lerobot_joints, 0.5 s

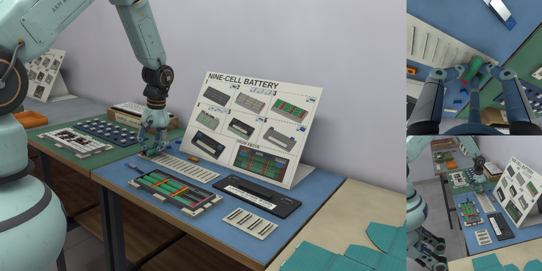R joints -12 39 105 11 28 -90, 455 136 30, -1 12 -99, -5 99 12, 21, tips 0 -20 147, 15 10 146, -14 10 146. Torso joints 274. Base. Camera -168 -658 442, 69 63 -34, 68 -73 2
{"j1.pos": -12.3, "j2.pos": 39.2, "j3.pos": 105.1, "j4.pos": 10.9, "j5.pos": 27.5, "j6.pos": -90.5, "grip.pos": 15, "thumb_x.pos": 0.0, "thumb_y.pos": -20.2, "thumb_z.pos": 147.2, "index_x.pos": 14.5, "index_y.pos": 9.9, "index_z.pos": 146.1, "middle_x.pos": -14.4, "middle_y.pos": 9.7, "middle_z.pos": 146.1, "t1.pos": 274.3, "forward.pos": 0.0, "left.pos": 0.0, "turn_left.pos": 0.0}

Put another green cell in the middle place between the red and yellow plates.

{"j1.pos": -2.6, "j2.pos": 33.2, "j3.pos": 112.1, "j4.pos": 13.0, "j5.pos": 30.8, "j6.pos": -76.0, "grip.pos": 4, "thumb_x.pos": 0.0, "thumb_y.pos": -14.4, "thumb_z.pos": 144.5, "index_x.pos": 10.3, "index_y.pos": 5.9, "index_z.pos": 144.2, "middle_x.pos": -10.4, "middle_y.pos": 5.7, "middle_z.pos": 144.2, "t1.pos": 274.3, "forward.pos": 0.0, "left.pos": 0.0, "turn_left.pos": 0.0}
